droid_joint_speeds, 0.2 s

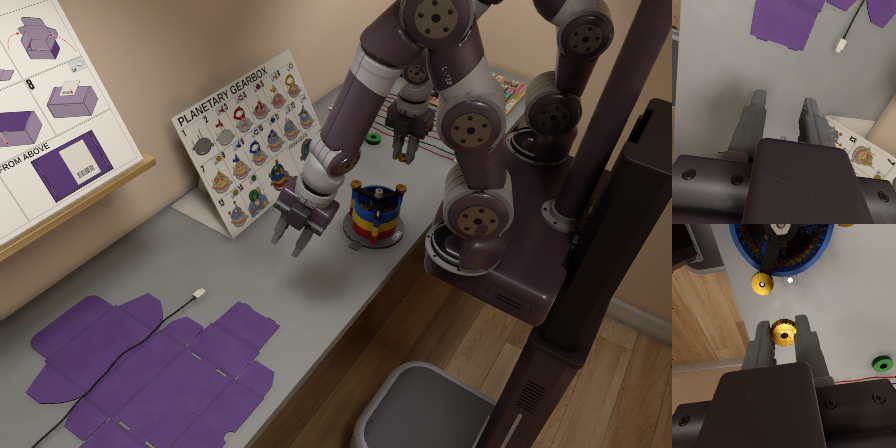R joints -20 -2 43 113 -1 27 -71, 319 -98 174, -1 -1 -100, 100 3 -1, 22. L joints 24 17 -1 147 -134 1 -151, 337 315 204, 28 14 -95, 94 14 30, 34. Torso joints 795. Base. Camera -110 933 948, 37 -64 -67, -83 -55 7

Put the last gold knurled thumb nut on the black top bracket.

[-0.45, 0.13, 0.01, -0.10, -0.04, -0.05, -1.29, 0.83, 0.00, -0.01, 0.01, -0.01, -0.01, 0.00, 0.00, 0.64, 0.000, 0.000, 0.000, 0.00]
